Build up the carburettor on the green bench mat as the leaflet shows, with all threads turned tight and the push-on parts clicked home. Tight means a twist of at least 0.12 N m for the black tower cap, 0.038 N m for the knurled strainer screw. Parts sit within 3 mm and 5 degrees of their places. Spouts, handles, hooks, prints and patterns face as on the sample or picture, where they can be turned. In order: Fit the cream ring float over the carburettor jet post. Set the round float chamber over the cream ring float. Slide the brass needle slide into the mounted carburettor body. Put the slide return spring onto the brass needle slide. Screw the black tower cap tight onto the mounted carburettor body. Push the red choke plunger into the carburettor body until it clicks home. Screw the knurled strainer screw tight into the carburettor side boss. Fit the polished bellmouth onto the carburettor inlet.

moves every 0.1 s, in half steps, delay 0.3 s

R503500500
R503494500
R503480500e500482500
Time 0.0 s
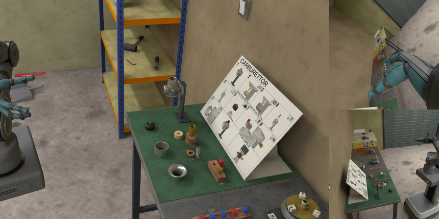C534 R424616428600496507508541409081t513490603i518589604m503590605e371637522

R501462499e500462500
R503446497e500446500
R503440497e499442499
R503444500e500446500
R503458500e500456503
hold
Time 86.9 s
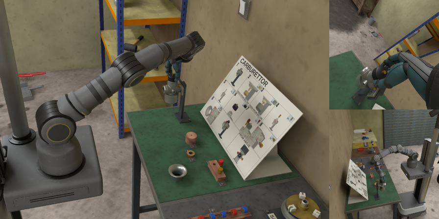C534 R519670560501600500454500589040t513513605i520566606m505564606e480623481

R501502493500642500500t501511498i499495499m500494498
R501500493500642500500t502520496i499492498m500490496
R501498496501640499500t502521496i499489498m500488496
R501496496501640499500t501519496m500487496
R503496497501642496500t501518496i498488498
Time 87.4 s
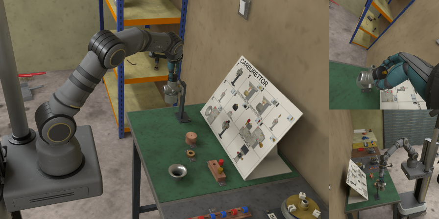C534 R519671560500600499538501592035t513514604i520562605m505562606e463604476

R503494497500646497500
R503494497499646496500
R501494496499632496500
R500496497499590496500
hold
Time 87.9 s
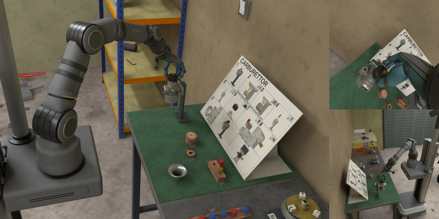C534 R519671560499600500599501517033t514516604i520562605m505562605e447605492

hold
hold
hold
Rt500514498i499494499m500493498
R500496497500498500500t500503500i500499500m500498500
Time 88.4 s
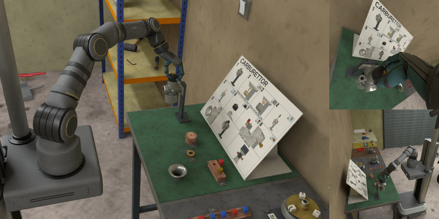C534 R519671560500600500590500457033t514515605i520561606m505561605e448618504

Rt500499500i500501500m500501500
R500496497500492500500t500499500i500501500m500501500
R500498497500454500500t500498500i500502500m500502500
R500500497500408500500t500498500i500502500m500503500
R500500497500372500500t499494499i500507499m500508499
R499500496501360501500t499496499m500506499
R499500499501358501500t499498500i500504500
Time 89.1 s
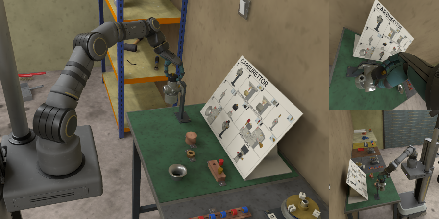C534 R519671560500600500593500463038t514513605i520563606m505563606e448616503

R499500499500360500500
R501498499500362500500
R503498497500362500500
R504494499503360500500
R503494500504358501500
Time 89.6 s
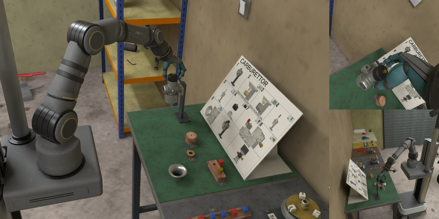C534 R518671560499600499584501555048t513508605i520569605m505569605e451602485

R503492500504360504500
R503494500504362504500t500501500
R504498499501392504500t500506500i500495500m500495500
R503500497503434503500
R501500496501500501500i500495500
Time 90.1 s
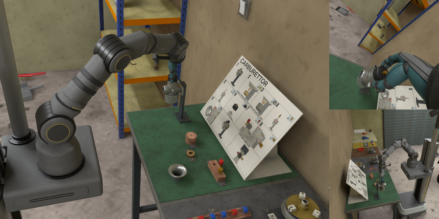C534 R518671560502600499499501600048t513509605i520569606m505569605e472610475

R499498496500560500500t499504500i500494500m500495500
R499498496500606500500t499499500i500494500m500495500e436394454
R499500496500632500500i500494500
R501502496500642500500t501503499i499497499m500499500
R503502494500644500500t502513498i499495499m500496499
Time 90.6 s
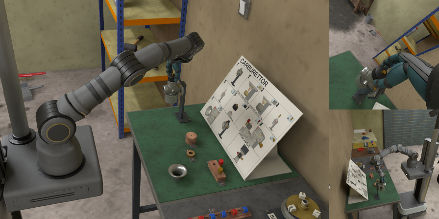C534 R519671560501600500463500593038t513514605i520564606m505564605e479620479

R504500493501640499500t502520496i499491498m500492498
R503498494501638499500t501520495i498488497m500489496
R503496494501640499500t500518496i498487497
R504496496500642497500
R504494496500646497500
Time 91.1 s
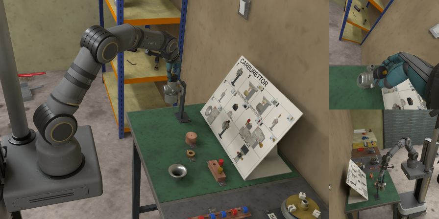C534 R518671560500600499556501583034t513516604i521562606m505563605e458603479

R503494494499648496500m500489497
R503494494499634496500
R500494494499590496500
hold
R497494494499514499500t499520495i498490497m500491497
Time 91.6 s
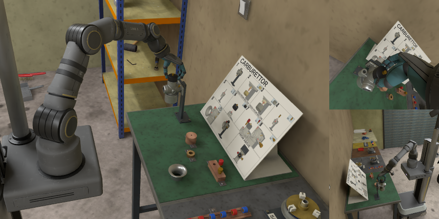C534 R519671561499600501600502496033t514516604i521561605m505562605e446609497

hold
hold
hold
Rt499513498i499493499m500494499
R500496494500498500500t500503500i500498500m500498500
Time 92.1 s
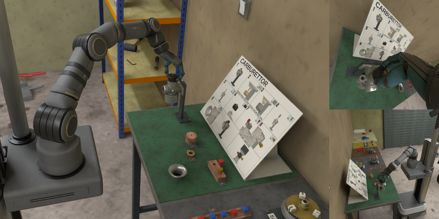C534 R519671560500600501590500457033t514515605i521561605m506562605e448619505

Rt500499500i500501500m500501500
R500496497500490500500t500499500i500501500
R500496497500454500500t499499500i499502500m500502500
R500498497500408500500t499498500i500502500m500503500
R500498497500374500500t499495500i500506500m500506500
R499500496500360500500t499496500i500506500
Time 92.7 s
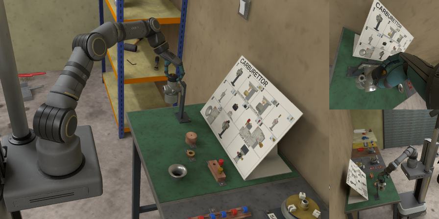C534 R519671560500600501592500460038t515513605i521563605m506563605e448618504

R499500499500358500500t499498500
R499500499500360500500i499502500
R501498499500362500500
R503496500501362499500
R504494501503360500500
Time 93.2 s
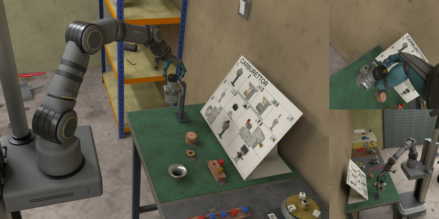C534 R518671560499600499589501546048t514509605i521569605m506569605e448604489

R504492501504358501500
R503492500504358504500
R504494499504362504500m499499500
R504498496503392503500t499504500i500495500m499495500
R504500496501434501500
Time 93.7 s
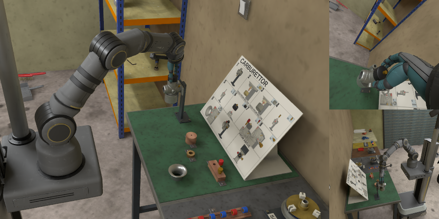C534 R518671560502600498509502600048t513509605i520569605m506569605e467607476

R501500496501498501500i500495500m500495500
R500498497500560503500t500504500i500495500m500495500
R499498496499608501500t500505500i500495500m500495500
R499500496500632500500i500494500m500495500
R500502494500640500500t501503499i500498499m500498499
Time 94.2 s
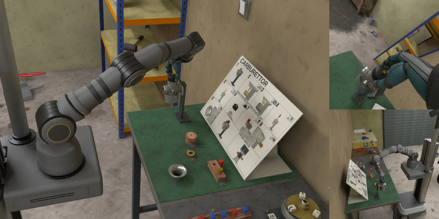C534 R519671560501600500457500590039t512512605i520564606m505564605e479624481

R500502494501642499500t502511498i499495499m500494498
R500500494501642499500t503518496i499491498m500491497
R501498496501640499500t503519496i499489498m500489497
R501496496501640499500t502518496
R503496497501642499500m500488496
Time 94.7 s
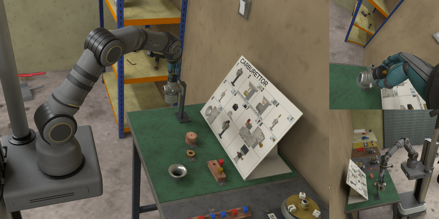C534 R519671560500600499547501588035t512515604i520563605m505563605e463605477

R501494499500630497500i498488498
R501494499500590494500
R500494497499546496500
Rm499490497
hold
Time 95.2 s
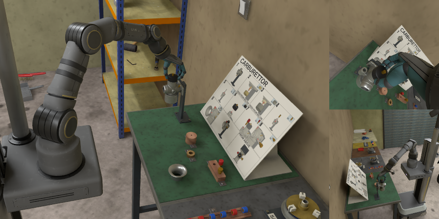C534 R519671560499600501600501510034t513516604i520562605m506562605e446606492

hold
R500496497t500512498i499493499m500494499
Rt500503500i500498500m500499500
R500498497500498500500t500499500i500501500m500501500
R500498497500492500500t500499500i500501500
R501498499500452500500t500498500i500502500m500502500
R501500499499408501500t500498500i500502500m500502500
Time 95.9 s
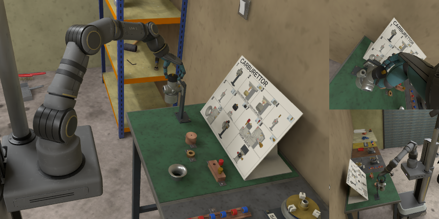C534 R519671560500600500600500498035t514514605i520563606m505562606e445608496

R500500497500376503500t500495500i500506500m501506500
R500500497501364501500t499496500
R501498499503362500500i500504500
R503496500503362500500t499499500
R503494500503360500500
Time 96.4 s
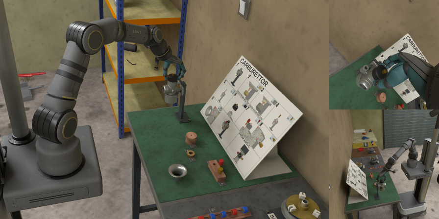C534 R519671560499600499589501546044t514511605i520567606m505567605e448604489

R501494501504358501500
R503494500504360501500i500499500
R503494500503364503500i500501500m500499500
R503498497503392503500t500505500i500496500m500495500
R501502496500434503500
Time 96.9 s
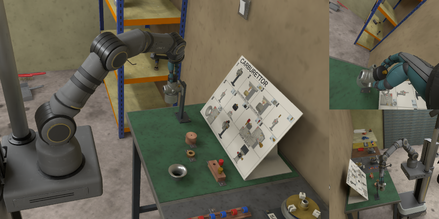C534 R518671560501600499509501600048t513509605i520570606m506569605e467607476

R500502494501472501500m500495500
Rt500504500i500494500m500495500
R499498499500526500500t500504500i500494500m500495500
R500498500500568500500t500504500i500493500m500500499
R500498497500608500500t500503499i500497499m500498499
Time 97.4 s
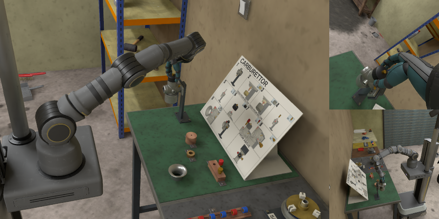C534 R519671560501600500452500588039t513513605i520566606m506564606e480625482

R500500494500632500500t501514497i499494498m499494498
R500502494500640500500t502523494i498490497m499489497
R501500496500642500500t503525493i498487497m499487496
R501498496501640499500i498486497
R500498497501638499500m500487496
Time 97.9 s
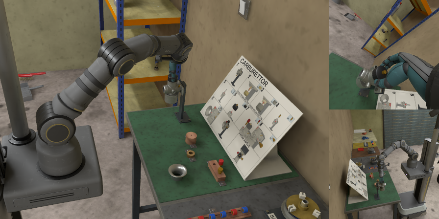C534 R519671560500600499509501600034t512516604i520562605m505563605e472611475

R500496497501638499500
R501496499500642497500t501522494
R501494499499630496500
R501494499499590496500
R500496497499546496500
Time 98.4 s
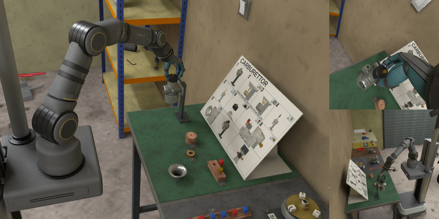C534 R519671560498600500589501546033t514517604i520563605m505562605e451602485

R501496496
hold
hold
R501496496500528500500
R501496496500558500500
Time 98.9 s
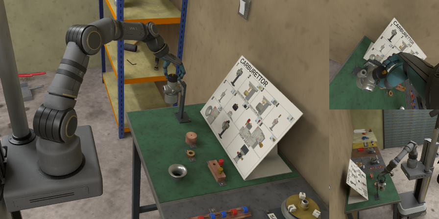C534 R519671560500600500600500498033t512516604i520562605m505562605e445608496

R501496496500582500500
R501496496500584500500
R500496494500562500500t506524494
R500496497t509524494m500488497
R500496497500512500500
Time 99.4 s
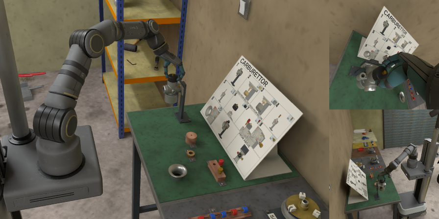C534 R519671560500600500594500467033t508516604i521561605m505562605e446614501

Rt513525493m500489497
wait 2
Rt514525493
hold
R500496497t516525493i497487497
hold
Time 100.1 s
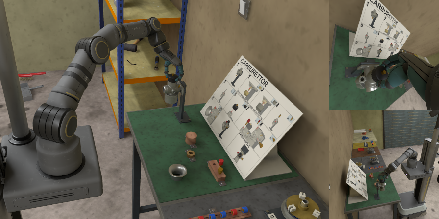C534 R519671560501600500586500449032t506516604i521561605m506561605e450622506

hold
Rt513519496i497490498m499492498
Rt504507499i499497499m500497499
R501496499500502500500t500499500i500501500m500501500
R501496499500494500500t500499500i500501500m500501500
R501496499500456500500t501498500i500502500m500502500
R500498497500414500500t501498500i500502500m500502500
R499500496499378501500t502495500i500505500m500506500
R499502496499364501500t504494500i500506500m500507500
R497502497500362503500t504496500i499505500m500505500
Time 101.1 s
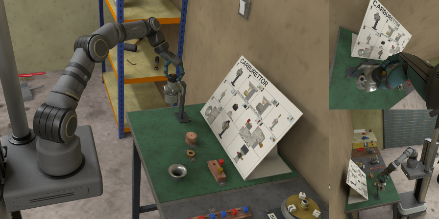C534 R519671560501600500592499460038t507513604i521563606m506563605e449620505

R499500499501362501500t504499501
R501498499501364501500
R503498497503366500500t502501500m499500500
R504496499503364500500
R503494500504362501500
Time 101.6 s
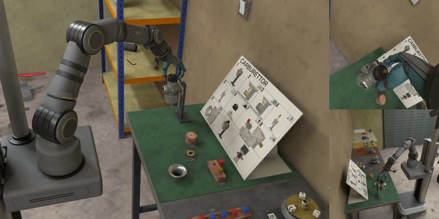C534 R518671560499600499585501552049t511508604i520569606m506570605e448603488

R504492501503360503500
R506492500504366504500t500502500i500498500m500498500
R506496497503400503500t500505500i500495500m500495500
R504500496503444503500
Rt500505500i500495500m500495500
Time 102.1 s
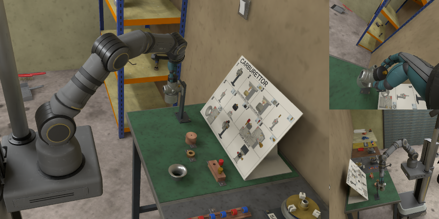C534 R518671560502600499503501600048t513509604i520569606m505570605e468608475

R499500496501498501500t500504500i500494500m500495500
R500498497500528500500t500504500m500495500
R500498497500560500500t500499500i500499500m500499500
R500498497500586500500t501508499i499496499m500496498
R501498496501594501500t502518496i499491498m500492497
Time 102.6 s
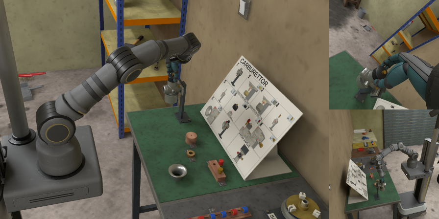C534 R519671560501600501470500595036t513514604i520563606m505564606e477618477

R503498497501572501500t503525494i498488497m500487496
hold
Rt506523494i498487497m499485496
Rt509523494
hold
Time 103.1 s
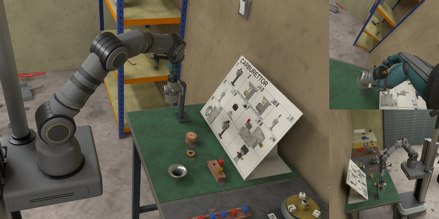C534 R518671560500600500523500597033t509517604i521561605m506564605e467607475

Rt508520495i497491498m499489496
R504498496t503508499i499497499m500496499
Rt499500500i500501500m500501500
Rt500499500i500501500m500501500
Rt500498500i500501500m500502500
Rt500498500i499502500m500502500
Rt501495500i499505500m500505500
Rt503494500i498507500
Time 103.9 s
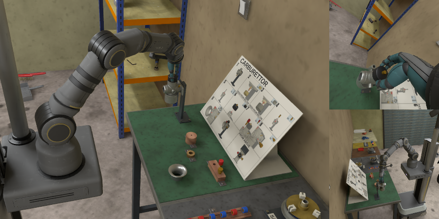C534 R519671560500600500526500597036t508515604i522563605m505565606e466606475

R500500497500498500500m500503500
Rt503498500i499502500
Rt502499500
R500496500t502500500
R500482500
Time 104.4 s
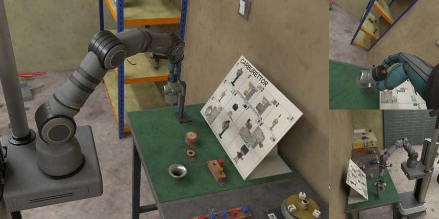C534 R519671560500600500525500597048t510509604i520570605m505570606e466606475

R503464500
R517458497499502499500
R537466494499504496500
R561484484497506494500
R577502469498506493500t500503500i500498500m500497500
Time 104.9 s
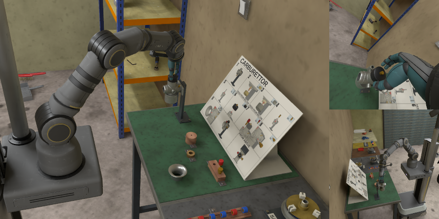C534 R519668560500600500525500597048t512509604i520569605m505570606e466606475

R587520445497508492500t500505500i500492500m500495500
R588536424496510490500t500505500i500495500m500495500
R578548405496512487500t500505500i500495500m500494499
R569558394496512487500t500504500i500495500m500494500
R558564386496512487500t500504500m500495500
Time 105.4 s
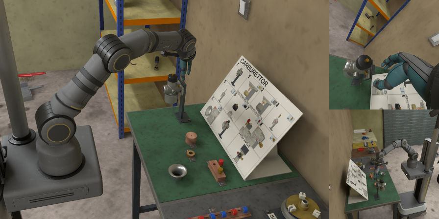C534 R532666554505600498529500596041t513512604i520565605m505566606e469608475

R551568385494512489500t500503500
R545570382494512489500t500501500
R541572383494512489500t501509499i499495499m500495499
R539574382494512489500t500499500i500499500m500499500
R538574383494512489500t500501500i500501500m500501500
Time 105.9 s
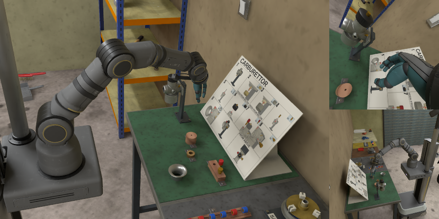C534 R546679532513599494538501593030t513517604i520559605m505560605e472608467

R539576385494512489500
R541576386496512487500
R541574392497512489500
R541570398496510490500
R537560416496510490500
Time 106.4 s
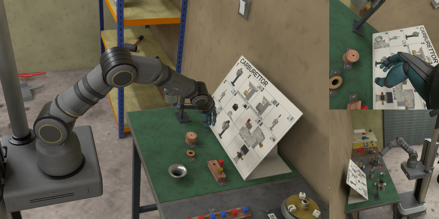C534 R555695507520597489545501589027t513519604i520559605m505559605e475609457

R533548434496508493500
R522530460497506494500
R511514480
hold
hold
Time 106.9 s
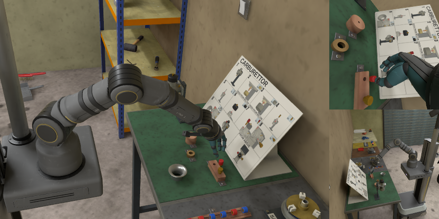C534 R563708489526595484552500585028t513519604i520560605m505560605e481616447

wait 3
R500500500
R501502501
hold
hold
R500500500
hold
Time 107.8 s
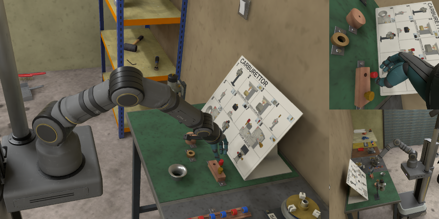C534 R564709487527595484553500585028t513519604i520560605m505560605e482618446

hold
R501510499
R503520497
R504528496
R504526496t500502500i500497500m500497500
R504522496t500504500i500495500m500495500
R503516497m500495500
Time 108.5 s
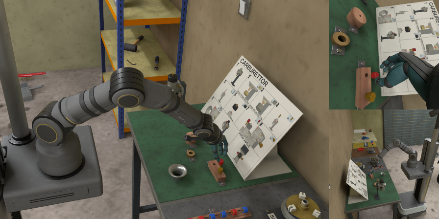C534 R564711487526595484553500585028t513519604i520560605m505560605e482619446

Rt500503500i500495500m500495500
Rt500503500i500495500m500495500
R500500500t500503500
Rt500503500
Rt500503500
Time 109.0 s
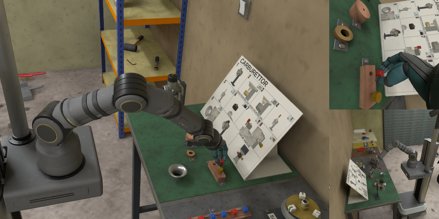C534 R564715487526595484553500585019t513523604i520555605m505555605e484622445

R500498500i499498499m500498499
R500490500t500506498i499496499m500496498
R500480500t501509497i499495498m500494497
R500470500
R499464499t500509497i499494498m500494498
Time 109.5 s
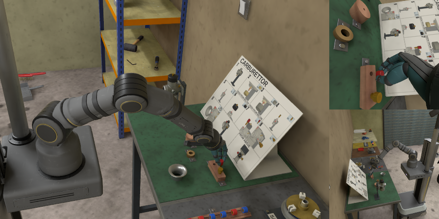C534 R564715487527595484553500585014t513525604i520551605m505552606e484622445

R501472499i499495499
R501484499
hold
hold
R494486506
